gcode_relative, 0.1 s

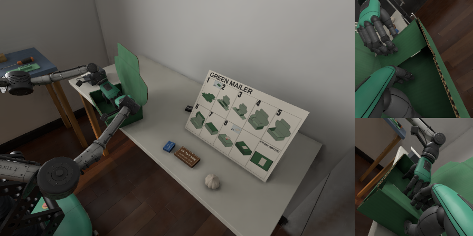R 595 -134 869, 23 25 -94, 19 94 30, 34, tips 17 26 123, 21 75 125, 4 74 124, -12 77 122, -28 79 109. L 613 11 816, 11 -1 -99, -4 100 -1, 96, tips 15 12 123, 20 -100 126, 4 -106 125, -13 -106 121, -28 -105 102. Base. Camera 256 -820 1477, 54 52 -66, 70 -71 1

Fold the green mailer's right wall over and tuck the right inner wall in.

T1 G91 G1 X0.7 Y-0.4 Z-3.8 A-2.8 B0.8 C0.3 S14.2
T1 M100 (thumb) 0.0 1.1 0.3
T1 M100 (index) -0.2 -1.8 0.0
T1 M100 (middle) 0.0 -3.1 0.2
T1 M100 (ring) 0.0 -4.5 0.0
T1 M100 (little) 0.0 -4.7 0.0
T2 G91 G1 X0.0 Y0.0 Z0.0 A0.0 B0.0 C0.0 S85.0
